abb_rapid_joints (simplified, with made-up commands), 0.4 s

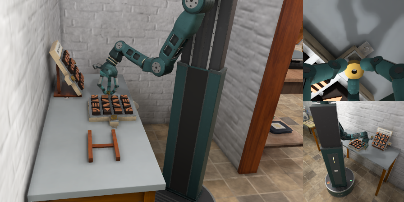R joints 99 18 85 37 -89 113, 81 -431 49, 0 0 -100, -89 46 1, 23, tips 0 -19 152, 17 10 152, -17 10 152. Torso joints 732. Base. Camera 1215 411 637, -81 -41 -41, -49 87 9
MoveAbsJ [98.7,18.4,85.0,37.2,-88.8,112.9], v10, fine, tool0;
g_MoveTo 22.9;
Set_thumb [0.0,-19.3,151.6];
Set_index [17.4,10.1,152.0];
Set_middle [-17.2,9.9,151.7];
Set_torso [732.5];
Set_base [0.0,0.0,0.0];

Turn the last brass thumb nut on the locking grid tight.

MoveAbsJ [93.5,11.8,94.6,15.9,-69.7,155.6], v300, fine, tool0;
g_MoveTo 7.9;
Set_thumb [0.0,-8.6,147.1];
Set_index [3.3,2.3,144.7];
Set_middle [-3.6,1.9,145.0];
